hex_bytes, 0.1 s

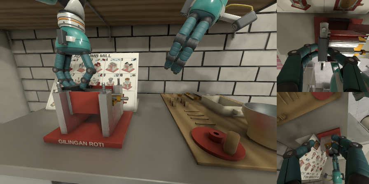R 92 -9 243, -39 91 15, -39 -1 -92, 43, tips 0 -30 145, 12 30 147, -12 30 146. L -185 44 276, -3 100 -8, 99 2 -11, 21, tips 0 19 145, 12 -19 146, -12 -19 146. Base. Head -20 14. Camera 184, 0 24 97, 100 0 0

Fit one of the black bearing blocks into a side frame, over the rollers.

800800800800800800A8C8008008008008008008008008008027FC822800800800F3F800800800800800800800800800800800800800800
